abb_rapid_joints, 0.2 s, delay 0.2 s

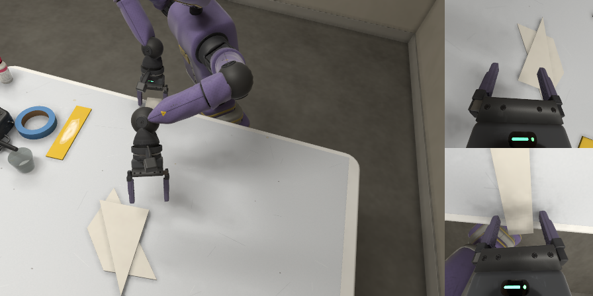R joints 147 0 -122 131 -96 32 -105, 274 69 18, 19 29 -94, 83 -55 0, 68. L joints -12 130 11 99 75 -68 -79, 429 427 117, 28 65 -71, 92 -40 0, 68. Torso joints 154. Camera 536 824 873, -35 -47 -81, -86 49 9
T_ROB_R: MoveAbsJ [147.4,0.2,-122.1,131.2,-96.3,32.2,-105.1], vmax, fine, tool0;
T_ROB_R: g_MoveTo 68.0;
T_ROB_L: MoveAbsJ [-12.3,129.7,10.5,99.4,75.2,-68.4,-78.6], vmax, fine, tool0;
T_ROB_L: g_MoveTo 68.0;
Set_torso [154.3];

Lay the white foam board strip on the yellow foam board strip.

T_ROB_R: MoveAbsJ [146.5,-0.4,-122.6,131.4,-98.7,32.3,-103.0], vmax, fine, tool0;
